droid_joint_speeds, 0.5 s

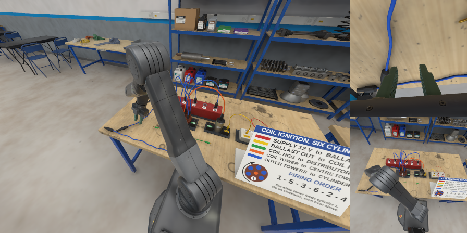R joints -58 45 76 24 57 59, 334 478 68, -26 23 -94, -26 -95 -16, 35. Torso joints 453. Base. Head 22 44. Camera -93 33 658, 67 26 -70, 37 -93 0

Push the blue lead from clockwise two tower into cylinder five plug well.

[0.02, 0.14, -0.37, 0.31, 0.36, 0.51, 0.68, 0.000, 0.000, 0.000, 0.000, 0.00, 0.00]
